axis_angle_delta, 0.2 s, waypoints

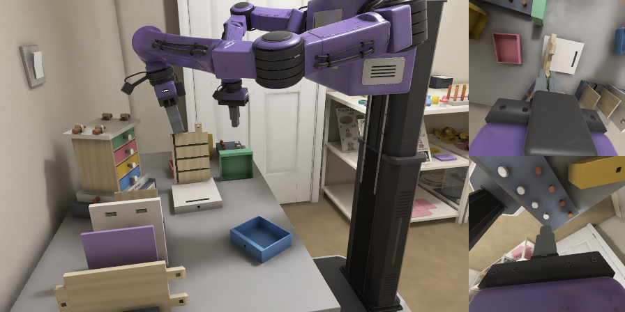R 365 -179 118, -8 -15 -98, 88 -48 0, 0. L 556 81 189, -20 -2 -98, -8 100 -1, 8. Base. Camera 520 936 428, -12 -92 -36, -99 14 -3

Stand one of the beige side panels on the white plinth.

right position: 0.0 0.0 0.0; gripper: 0.0
left position: 0.0 0.0 -0.5; gripper: 0.0
